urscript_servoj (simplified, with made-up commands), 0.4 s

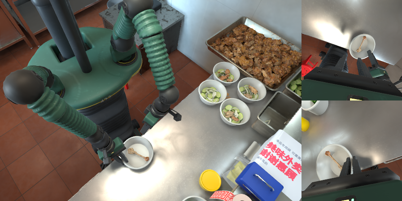R joints 6 38 21 131 24 -12 -12, 462 -71 54, 36 19 -91, -3 -97 -22, 9. L joints 1 23 7 115 22 48 10, 423 84 176, -9 -32 -94, 36 -90 27, 40. Torso joints 657. Base. Camera 710 -100 1032, -40 29 -87, 57 82 1
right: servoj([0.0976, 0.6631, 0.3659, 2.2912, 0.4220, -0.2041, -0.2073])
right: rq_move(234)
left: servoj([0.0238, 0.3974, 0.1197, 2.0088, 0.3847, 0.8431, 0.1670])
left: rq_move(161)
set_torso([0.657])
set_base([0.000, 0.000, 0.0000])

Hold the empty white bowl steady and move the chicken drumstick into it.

right: servoj([0.0982, 0.6628, 0.3668, 2.2918, 0.4218, -0.2050, -0.2069])
right: rq_move(238)
left: servoj([0.0339, 0.3876, 0.1145, 2.0167, 0.3801, 0.8560, 0.1571])
set_base([0.000, 0.000, 0.0003])
